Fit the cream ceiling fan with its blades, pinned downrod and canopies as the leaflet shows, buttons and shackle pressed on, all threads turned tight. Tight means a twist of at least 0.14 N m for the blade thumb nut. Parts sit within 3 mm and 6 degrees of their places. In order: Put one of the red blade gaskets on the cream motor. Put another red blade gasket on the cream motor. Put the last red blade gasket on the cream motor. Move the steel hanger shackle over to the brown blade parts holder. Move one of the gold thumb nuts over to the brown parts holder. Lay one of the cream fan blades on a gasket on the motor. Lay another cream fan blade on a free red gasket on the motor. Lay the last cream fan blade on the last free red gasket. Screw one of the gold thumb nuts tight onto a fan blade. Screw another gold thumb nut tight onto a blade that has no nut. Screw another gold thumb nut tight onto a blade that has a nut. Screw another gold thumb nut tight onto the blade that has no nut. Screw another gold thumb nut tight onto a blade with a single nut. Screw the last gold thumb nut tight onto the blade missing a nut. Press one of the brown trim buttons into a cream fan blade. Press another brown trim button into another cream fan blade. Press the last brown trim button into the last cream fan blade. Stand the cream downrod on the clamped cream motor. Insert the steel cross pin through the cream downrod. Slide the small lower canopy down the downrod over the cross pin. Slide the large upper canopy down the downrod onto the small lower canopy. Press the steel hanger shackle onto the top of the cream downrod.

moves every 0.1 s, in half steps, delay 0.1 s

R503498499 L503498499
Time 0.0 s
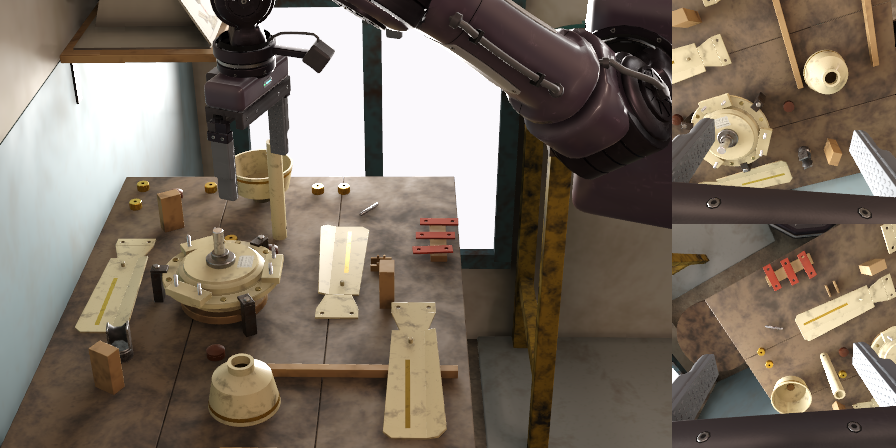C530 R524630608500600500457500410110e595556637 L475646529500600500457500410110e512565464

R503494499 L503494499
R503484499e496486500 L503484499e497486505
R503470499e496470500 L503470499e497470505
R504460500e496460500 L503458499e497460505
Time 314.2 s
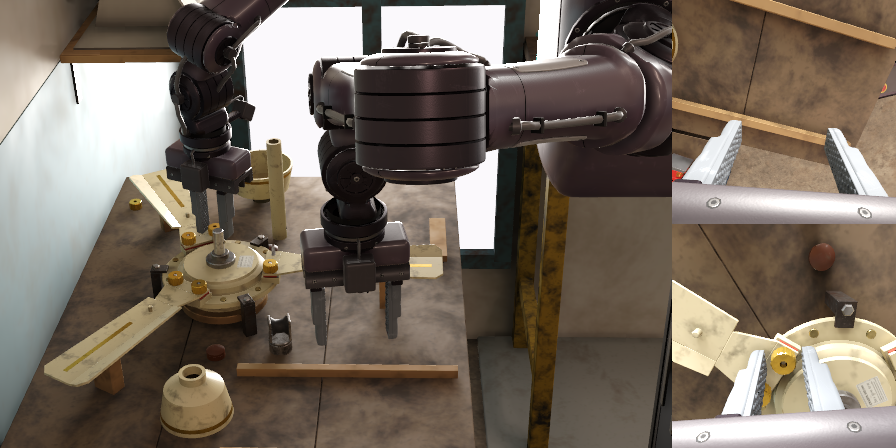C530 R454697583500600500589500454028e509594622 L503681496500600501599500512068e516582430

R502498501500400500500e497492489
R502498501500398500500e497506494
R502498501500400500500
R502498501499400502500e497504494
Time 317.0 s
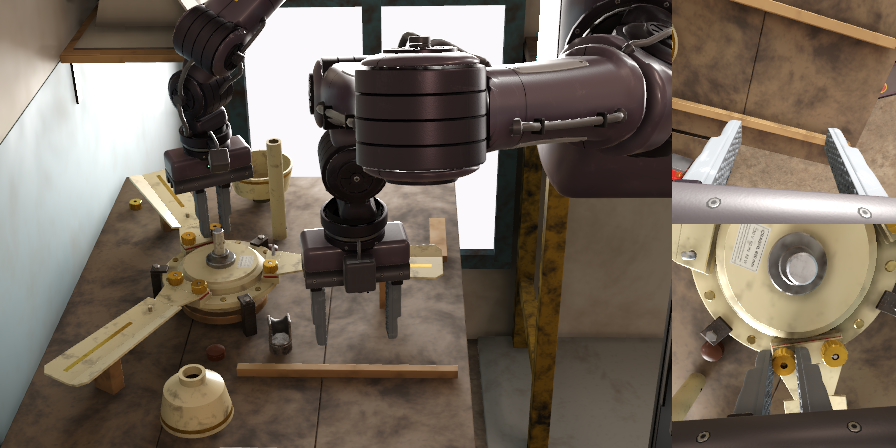C530 R454697583500600500406500467017e508587618 L503681496500600501599500512068e517583430

R502498501500592500500
R502498501500600500500
R502498501500600500500
R502498501500600500500
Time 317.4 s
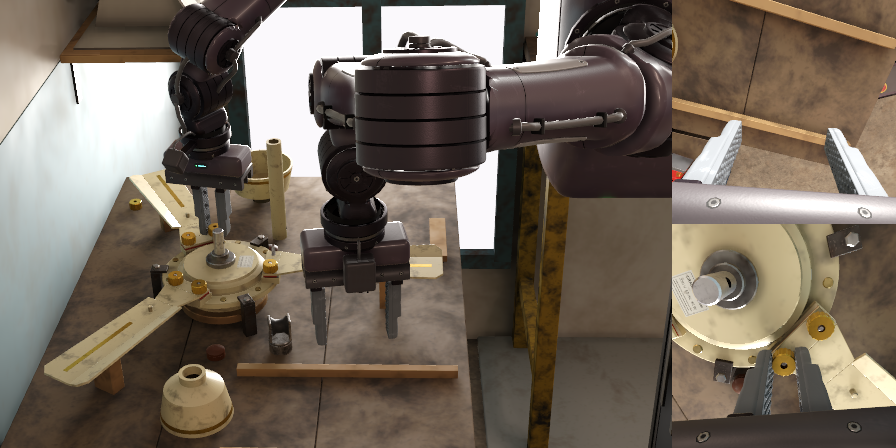C530 R454697583500600500407500536017e509593621 L503681496500600501599500512068e517582430

R502498501500602500500
R502498501500602500500
R502498501500600500500
R503498499500600500500
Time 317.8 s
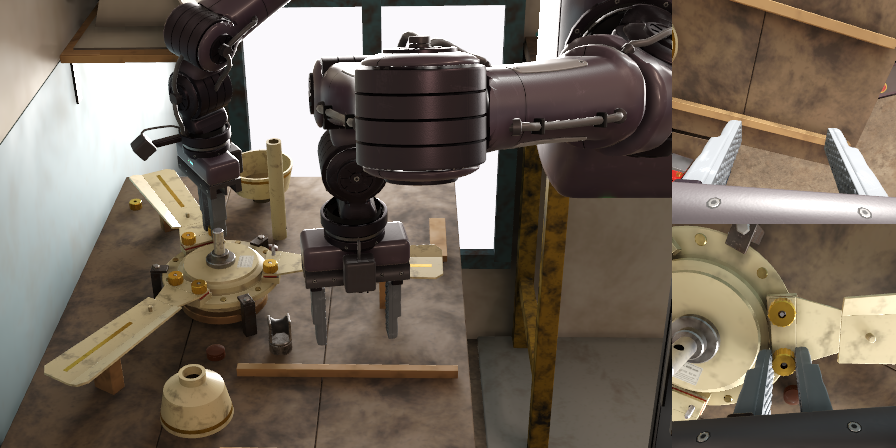C530 R454697583500600500459500591017e509598623 L503681496500600501599500512068e517582430

R503498499500600500500e497508496
R503498499500602500500
R503498499500602500500e496504495
R503498499500600500500e497498494
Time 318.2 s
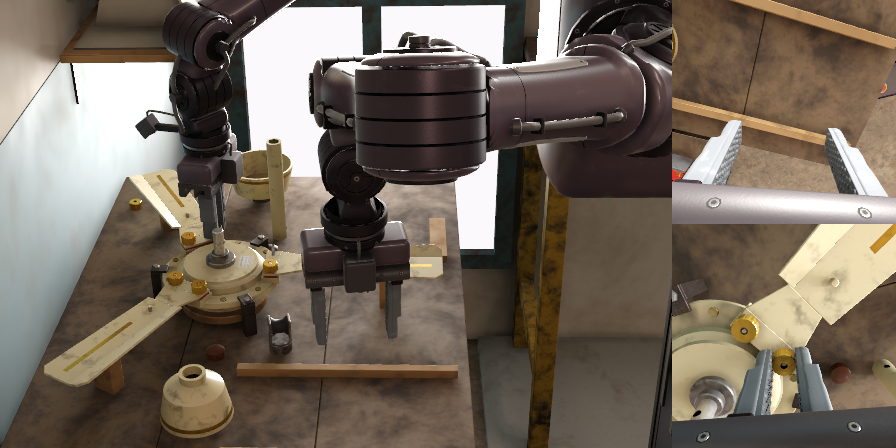C530 R454697583500600500535500594017e510601624 L503681496500600500599500512068e517583430

R503498499500600500500e497498494
R503498499500602500500e494502494
R503498499500602500500e497502494
R503498499500600500500e496502491 Le498504499
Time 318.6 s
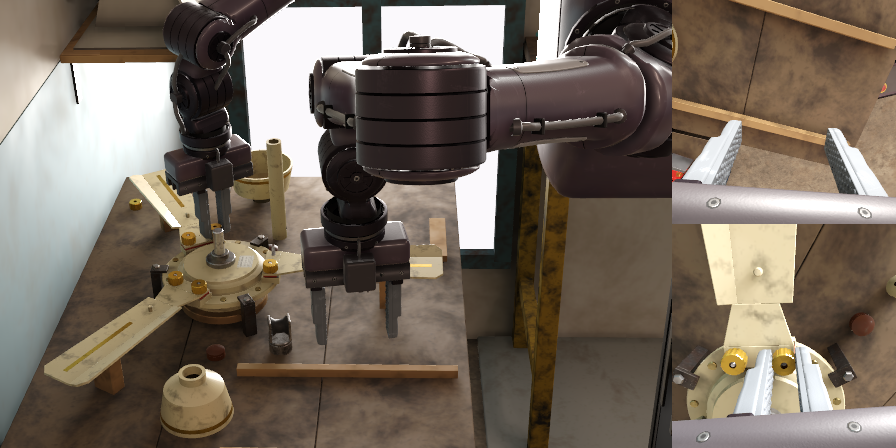C530 R454697583500600500591500542017e510601624 L502680496500600501599500512068e517583430

R503498499500602500500e495496493
R503498499500602500500
R503498499500600500500e497502494
R503498499500600500500
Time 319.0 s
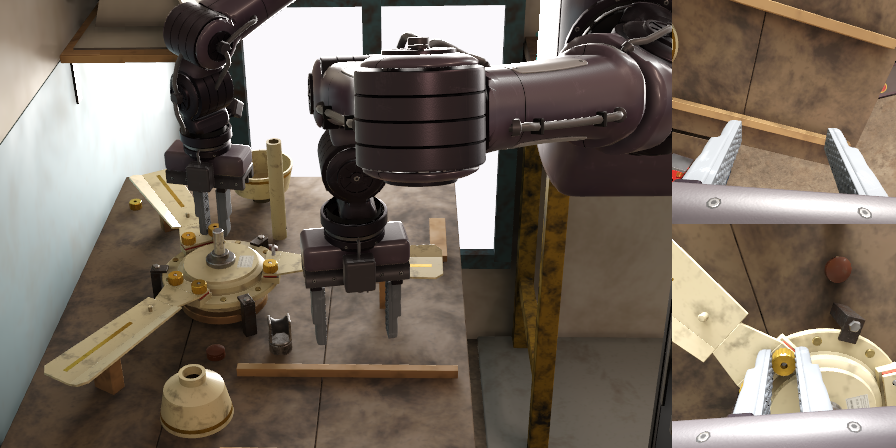C530 R454697583500600500594500466017e510601624 L503681496500600500599500512068e516583430

R503498499500602500500e495498493
R503498499500602500500
R502498501500602500500e497502494
R502498501500600500500
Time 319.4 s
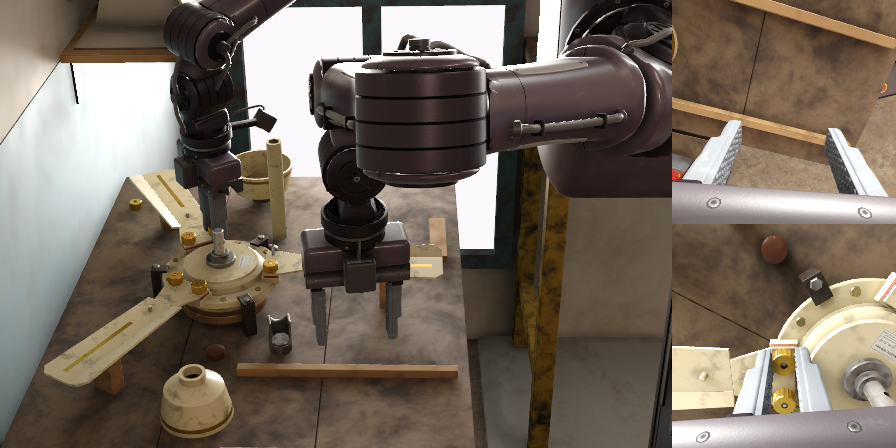C530 R454697583500600500552500414017e510602624 L503681496500600500599500512068e516583430

R502498501500598500510e496512495
R502496501500582500500
R502496501500560500500
R502496501500534500500
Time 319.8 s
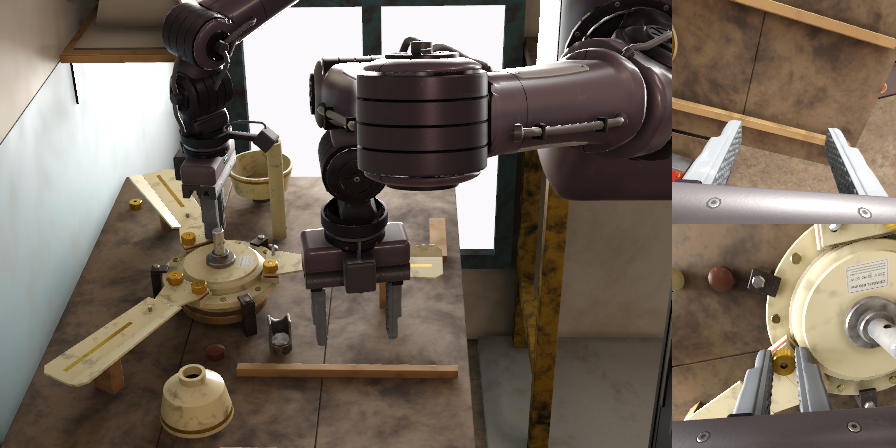C530 R454697583500600500483500401017e510603624 L503681496500600501599500512068e517583430

hold
R504500500
hold
R503500499500500500500
hold
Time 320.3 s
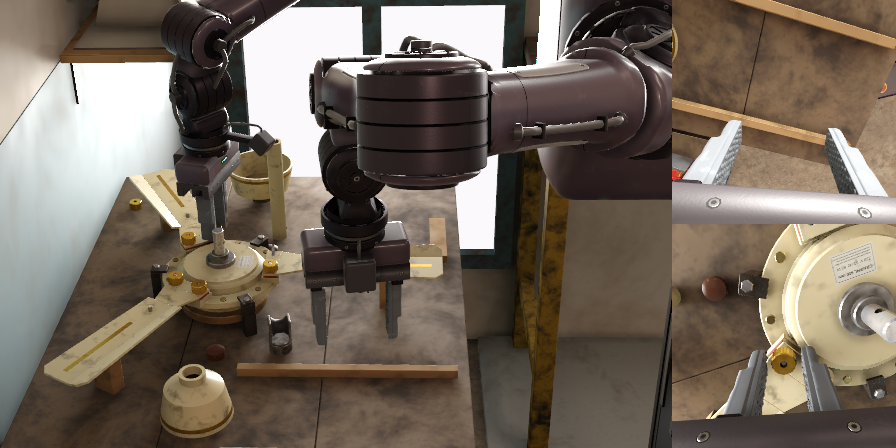C530 R454697583500600500468500405027e510604625 L503681496500600501599500512068e517583430

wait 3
R502498501500476500500
R502498501500448500500e492482489
R502498501500426500500e492466485
R502498501500408500500
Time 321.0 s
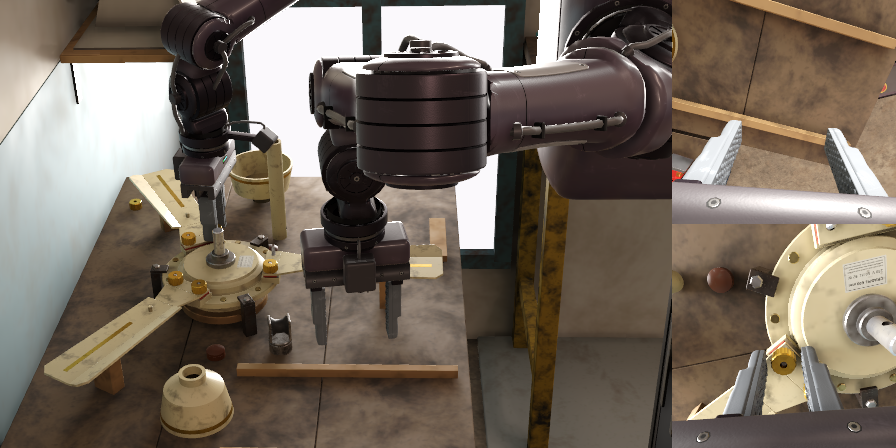C530 R454697583500600500487500401027e510602624 L503681496500600500599500512068e517583430

R504498500500400500500
R503498499500400500500
R502498501500400500500
R502498501500398500500
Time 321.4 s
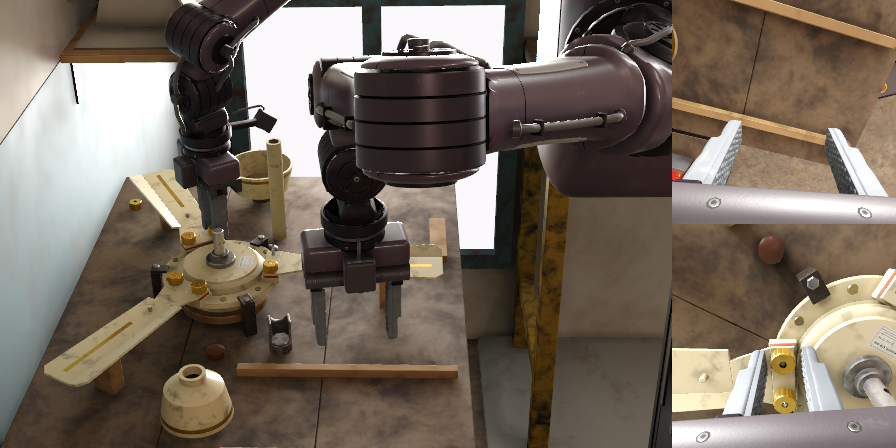C530 R454697583500600500557500418027e509597622 L503681496500600500599500512068e516583430

R502498501500398500500
R502498501500400500500e494476481
R504500500500400500500
R503498499500398500500e498498495
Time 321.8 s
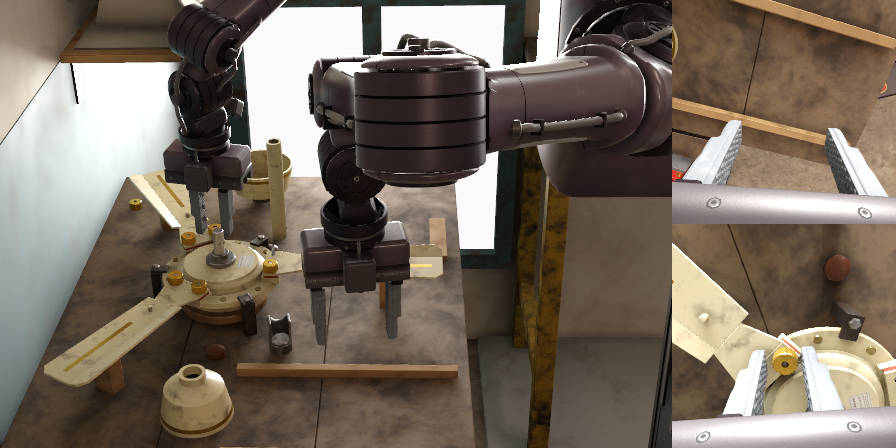C530 R454697583500600500598500482027e509592620 L503681496500600500599500512068e516583430

R502498501500400500500e498512499
R504500502500400500500
R502498501500398500500e497504496
R502498501500398500500
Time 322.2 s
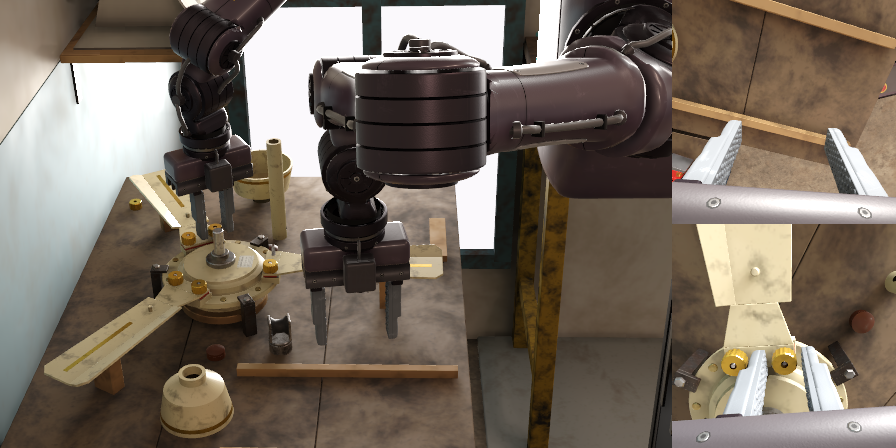C530 R454697583500600500583500556027e509591620 L503681496500600501599500512068e517583430

R504500502500400500500e498500495
R502498501500400500500e497506494
R502498501500400500500e497508496
R502498501500398500500e497506496
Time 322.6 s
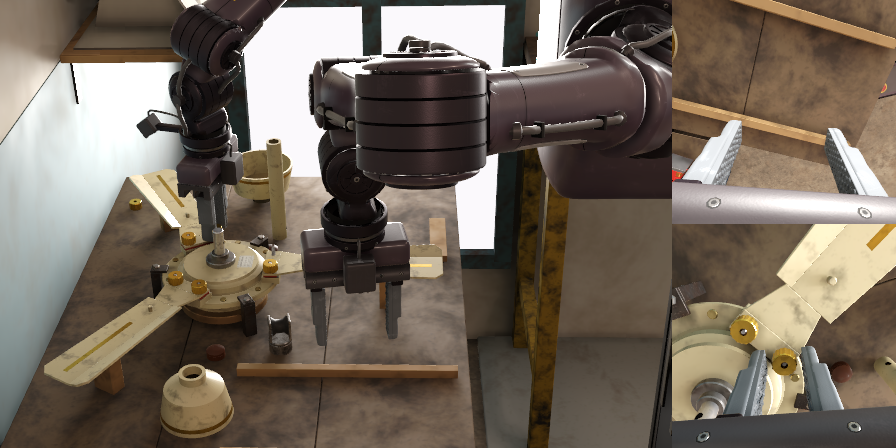C530 R454697583500600500519500598027e509591620 L503681496500600501599500512068e517583430

R504498502500398500500e497504494
R503498499500400500500e497502494
R503498499500398500500e497506494
R504498502498398499500e497506494
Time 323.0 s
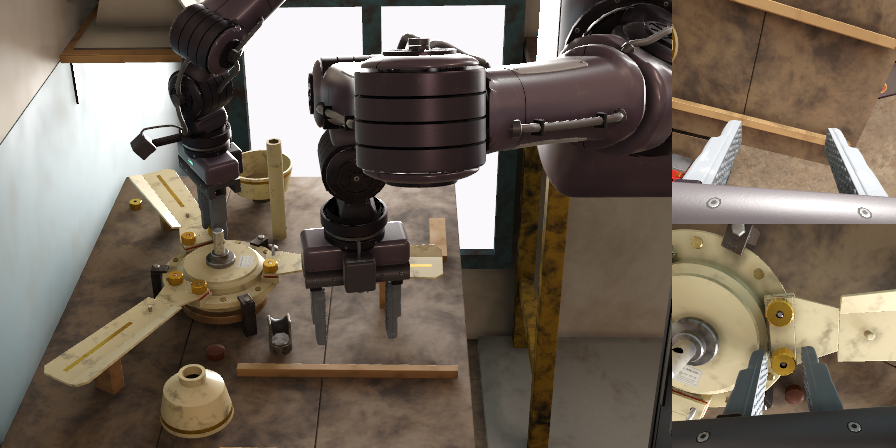C530 R454697583500600500445500583027e509591620 L503681496500600501599500512068e516583430

R502498501498400499500e498500495
R502498501500400500500e497506494
R504498502500398500500
R502500501500402500482
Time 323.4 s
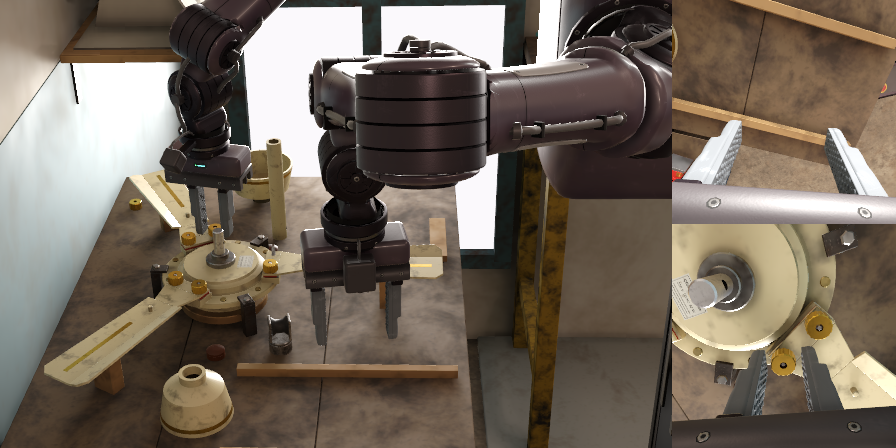C530 R454697583500600500405500530027e509591620 L503681496500600501599500512068e517583430

R503498499500418500500
R504498500500440500500
R502498501500468500500
R502500501500490500500
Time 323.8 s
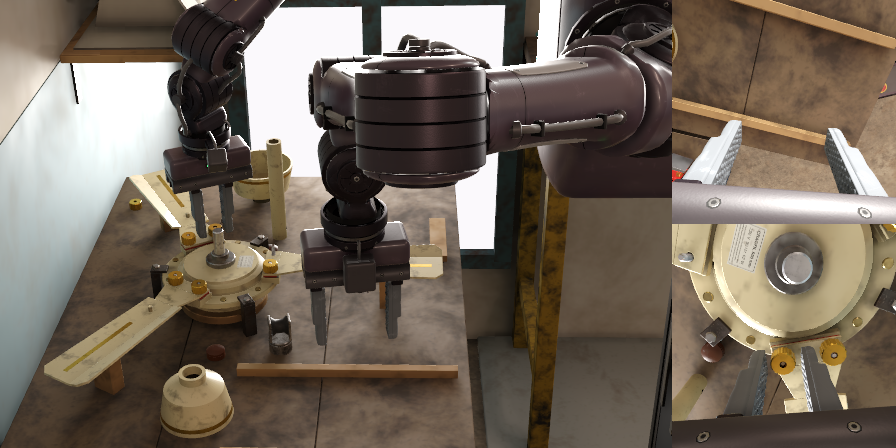C530 R454696583500600500407500464027e508587618 L503681496500600501599500512068e517583430

hold
hold
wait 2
R502498501499524502500
R502498501499550502500
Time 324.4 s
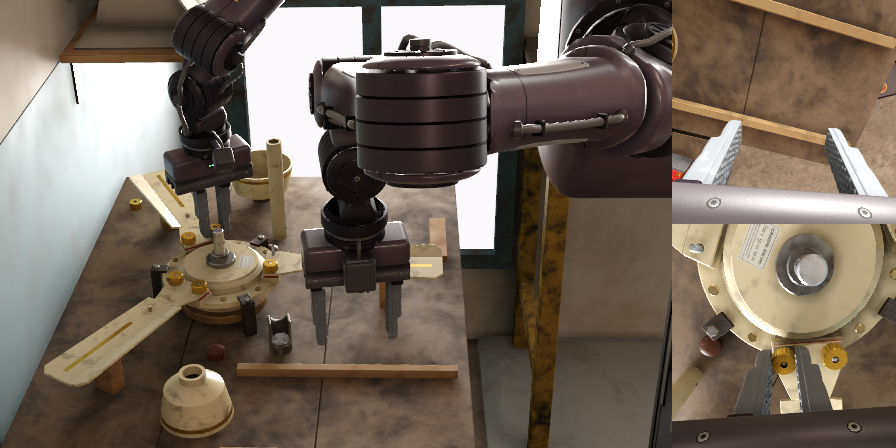C530 R454696583500600500411500455017e508587617 L503681496500600501599500512068e517583430

R502498501500574500500
R502498501500592500500
R502498501500600500500
R502498501500602500500
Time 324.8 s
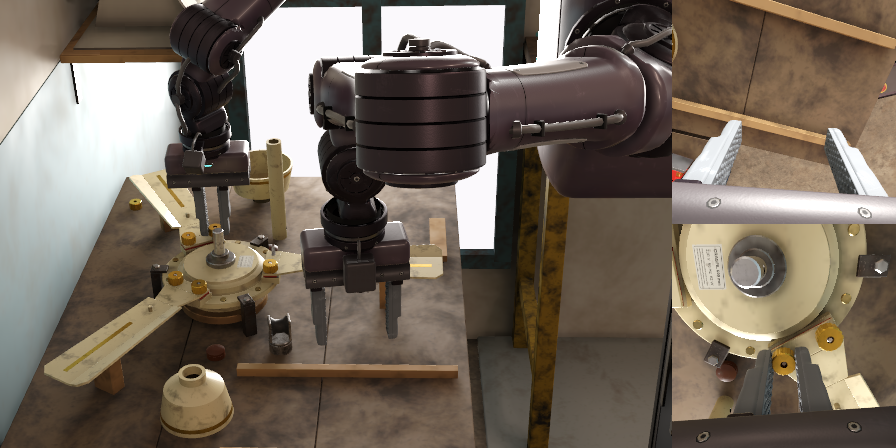C530 R454696583500600500400500507017e509591620 L503681496500600501599500512068e517583430

R502498501500602500500
R502498501502600501500
R502498501502600501500
R502498501500602500500
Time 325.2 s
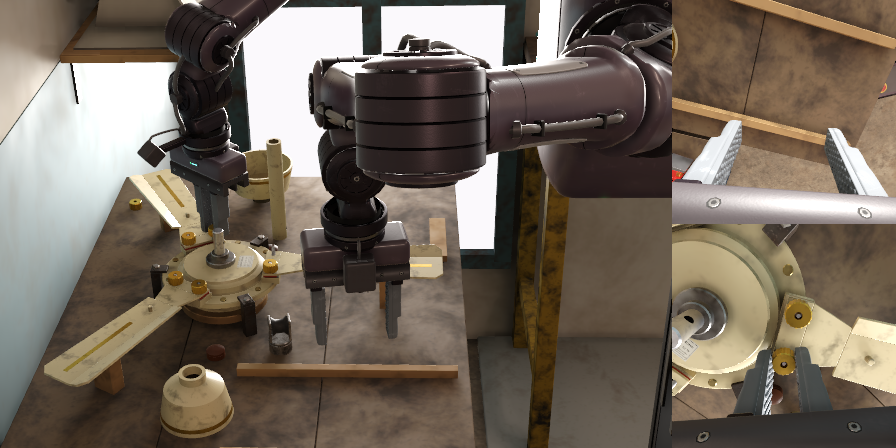C530 R454697583500600500434500575017e509597622 L503681496500600501599500512068e517583430

R502498501499602502500
R502498501502600501500e496510495
R502498501502600501500e493500492
R503498499502602501500e498500492
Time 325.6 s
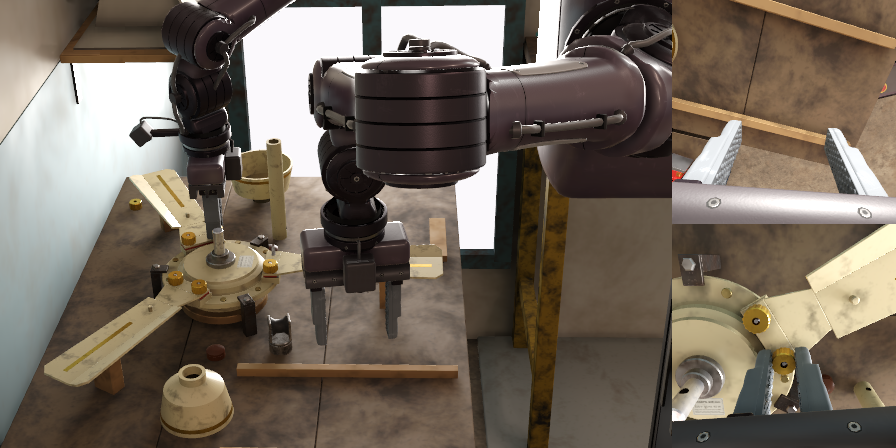C530 R454697583500600500507500600017e510601624 L503681496500600501599500512068e517583430

R503498499500602500500e497500494
R503498499500600500500e495496493
R502498501502600501500
R502498501502602501500e495500493
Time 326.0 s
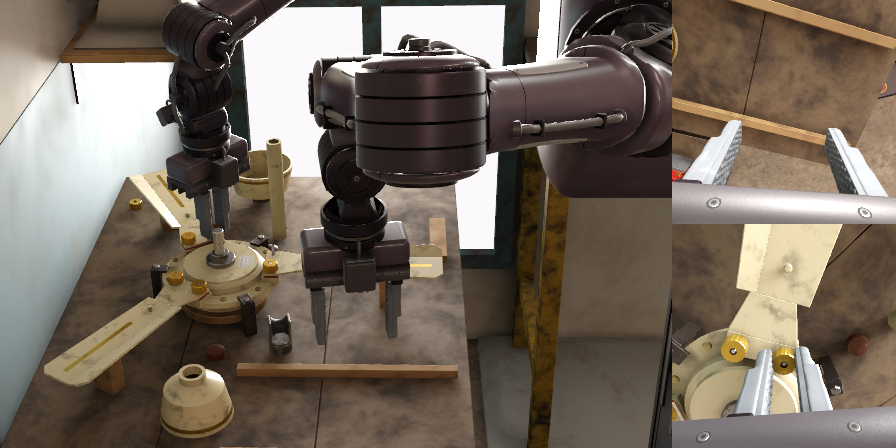C530 R454697583500600500575500567017e510601624 L503681496500600500599500512068e517583430

R502498501500602500500
R503498499500602500500e497500494
R503498499500602500500
R503498499500600500500e497498494
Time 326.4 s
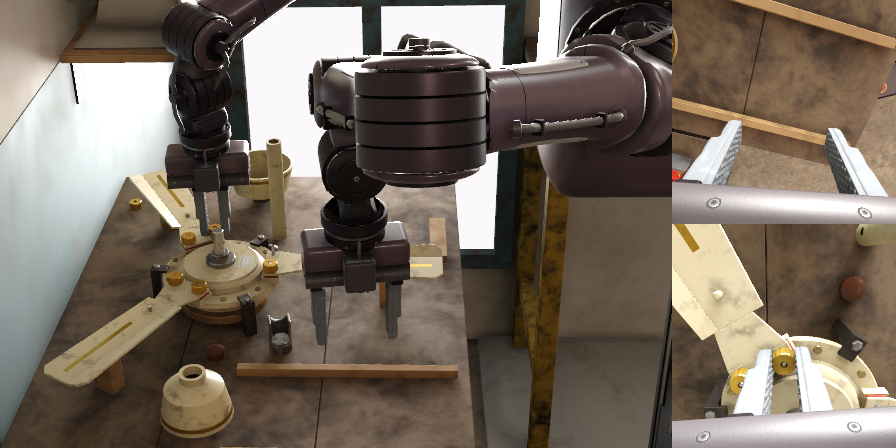C530 R454697583500600500600500494017e510601624 L503681496500600500599500512068e516583430

R502498501500600500500
R502498501502602501500e494502494
R502498501502602501500e495500493
R502498501500600500500e494498494
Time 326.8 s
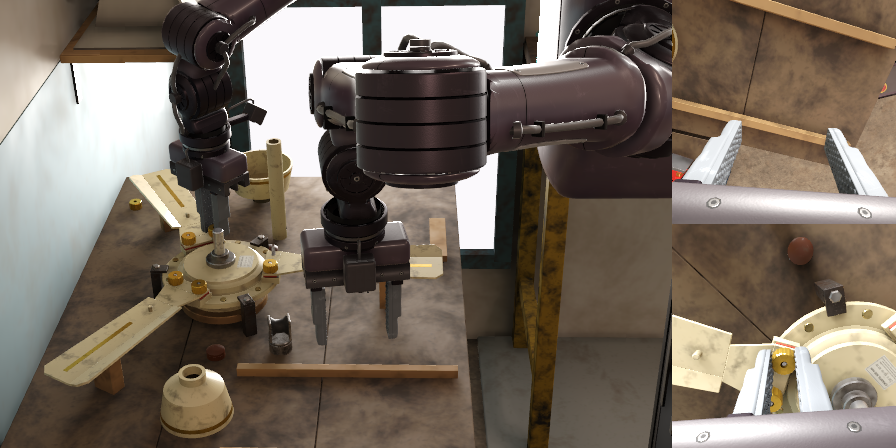C530 R454697583500600500574500433017e510601624 L503681496500600500599500512068e517583430

R502498501500602500500
R502498501500598500510e498500495
R502498501500582500500
R502498501502560501500
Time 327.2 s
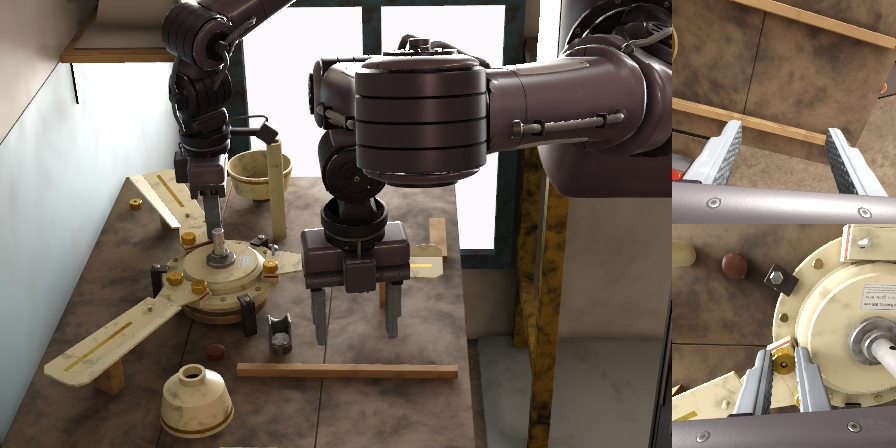C530 R454697583500600500506500400017e510601624 L503681496500600500599500512068e517583430

R502498501502534501500
hold
hold
hold
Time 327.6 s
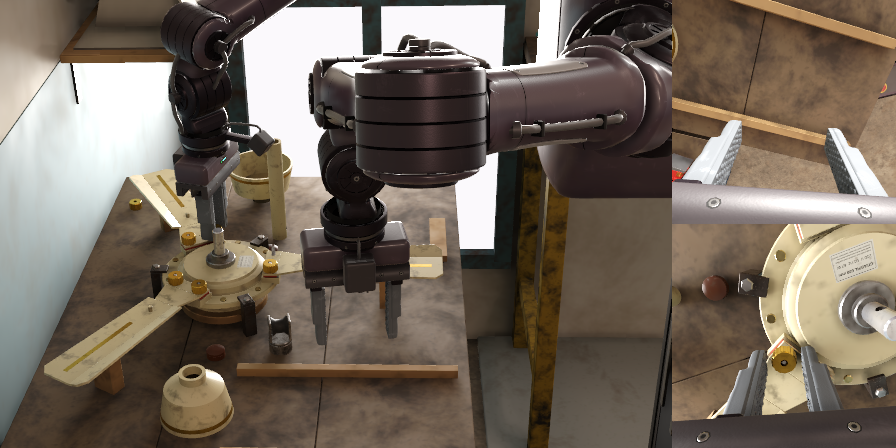C530 R454696583500600500468500405027e510602624 L503681496500600501599500512068e517583430

hold
R503498499
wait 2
R502498501500476500500
R502498501498448499500e494486494
R504498500498426499500 Le498498504
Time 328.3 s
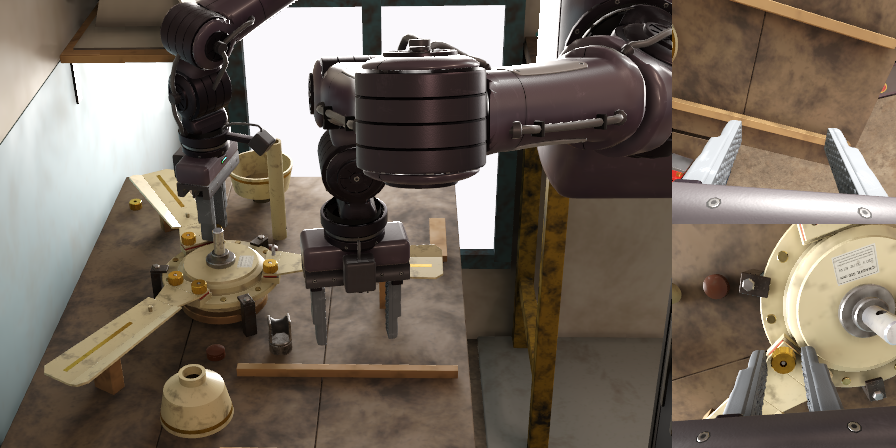C530 R454696583500600501471501404027e510602624 L503681496500600501599500512068e517583430

R503498499500408500500
R503498499499400502500
R504500502500400500500
R502498501500400500500
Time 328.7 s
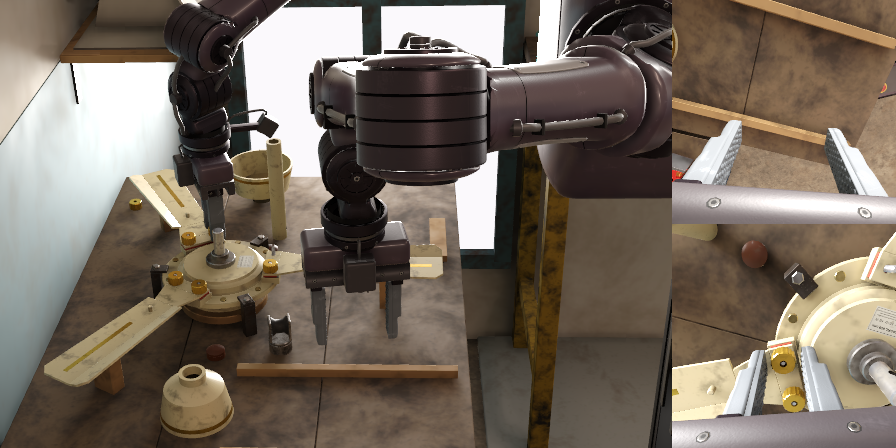C530 R454697583500600500531500405027e509597623 L503681496500600500599500512068e517583430

R502500501500398500500e495476484
R502498501500398500500
R503496499500400500500
R504498500500400500500e498492492
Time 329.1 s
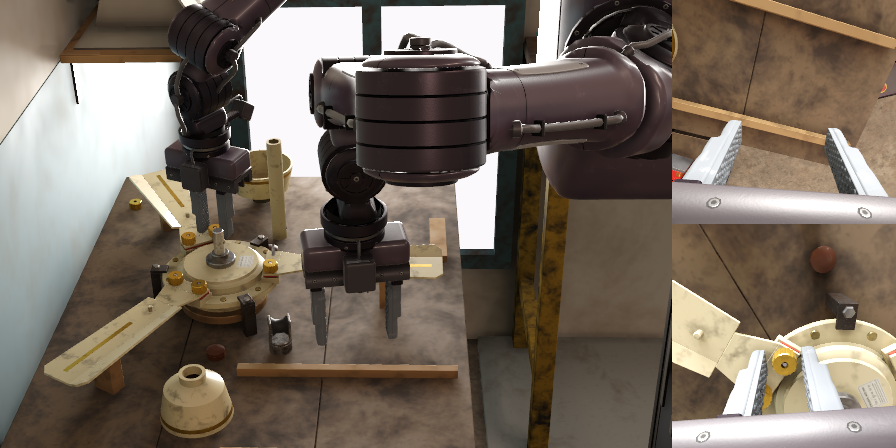C530 R454697583500600500589500455027e509592620 L503681496500600500599500512068e517583430

R502498501500400500500e497504496
R502500501500400500500e498508499
R503500504500398500500e497504496
R504498502500398500500e497506496
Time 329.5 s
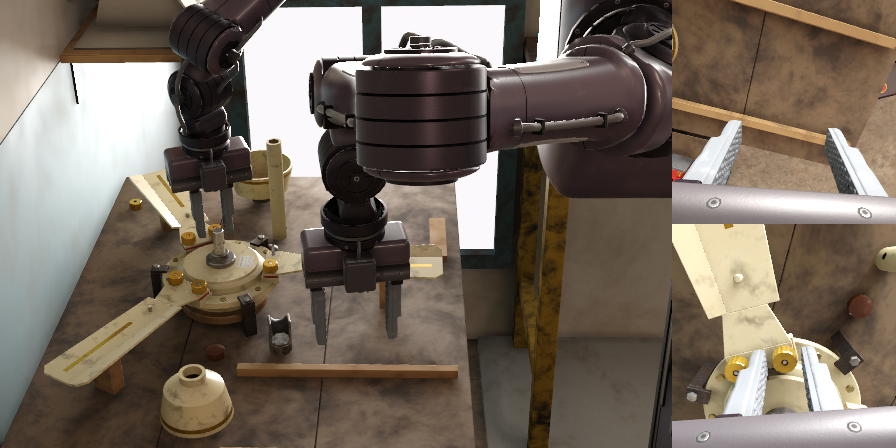C530 R454696583500600500592500539027e509591620 L503681496500600501599500512068e517583430

R503498499500400500500
R503500499500400500500e498500495
R502498501500398500500e498510499
R502498501500398500500
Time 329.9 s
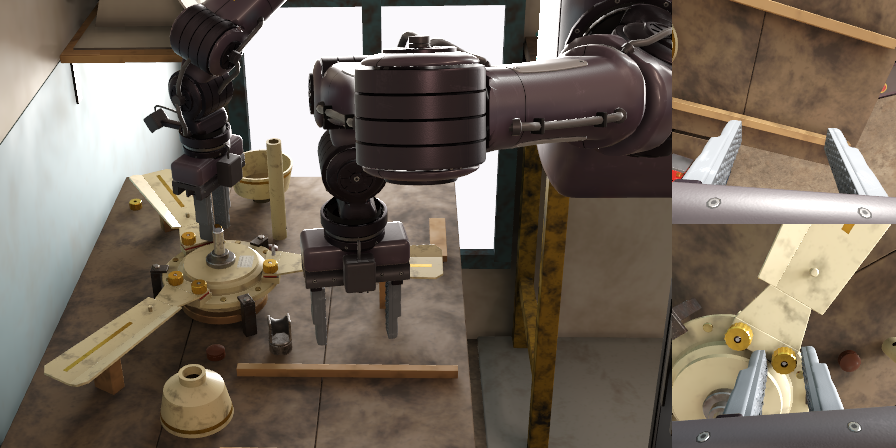C530 R454697583500600501547499588027e509591619 L503681496500600500599500512068e517583430

R502498501498400499500e497504494
R503498499500400500500e497508496
R504500502500400500500
R502498501500398500500e497504494
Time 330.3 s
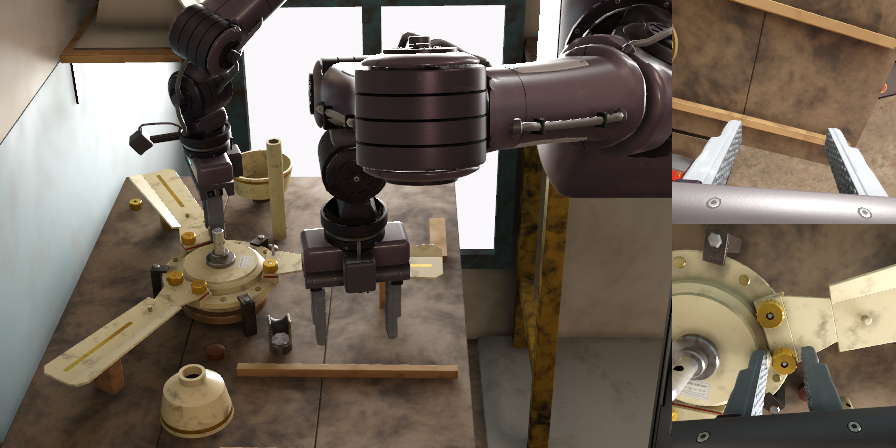C530 R454697583500600501462499592027e509591620 L503681496500600501599500512068e517583430

R502498501500398500500e498510499
R504500502500400500500e497504494
R502498501500400500500e497504494
R503498499498398499500
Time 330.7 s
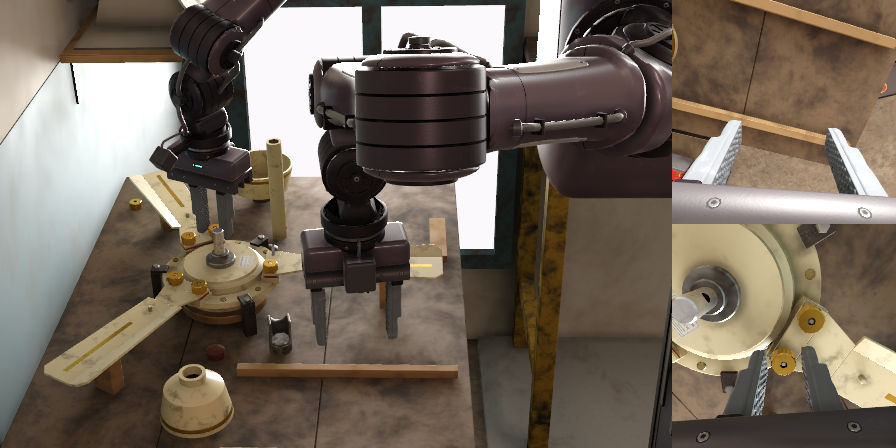C530 R454697583500600501408499539027e509591620 L503681496500600500599500512068e517583430

R504498502498402499482
R502496501500418500500
R503498499500438500500
R503500499500468500500
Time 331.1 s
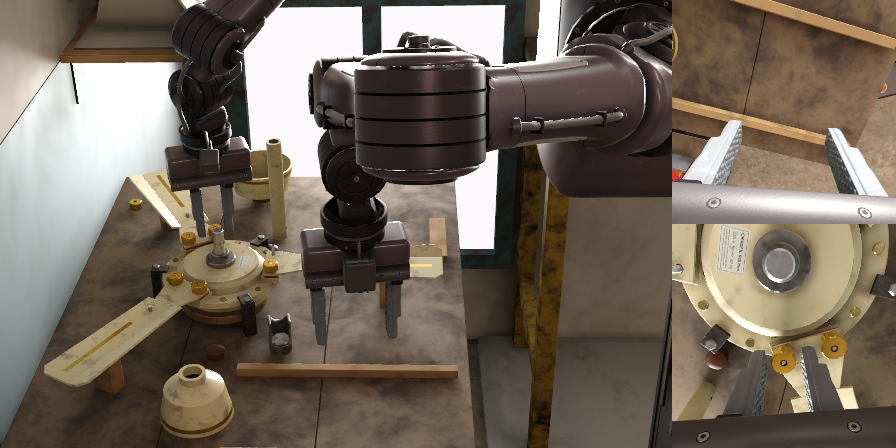C530 R454696583500600500405500469027e508588618 L503681496500600500599500512068e516582430

R502500501500490500500
hold
hold
hold
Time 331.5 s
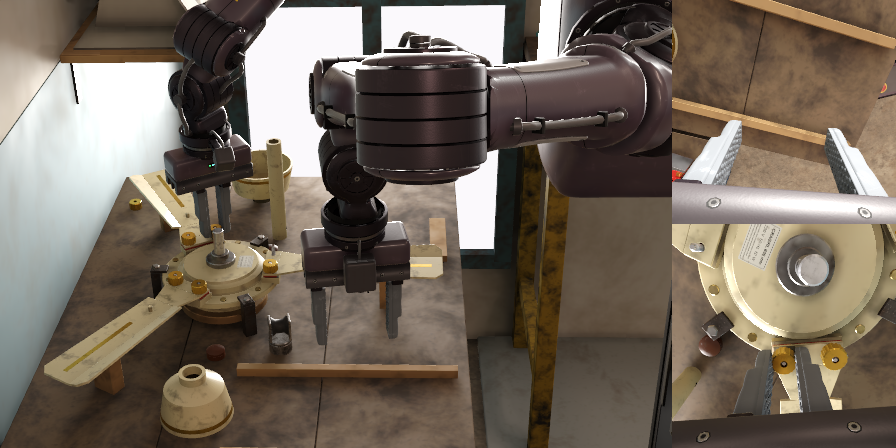C530 R454696583500600500411500455017e508587617 L503681496500600501599500512068e516582430

hold
R502498501500526500500
R502498501500552500500
R502498501500574500500
R502498501502592501500
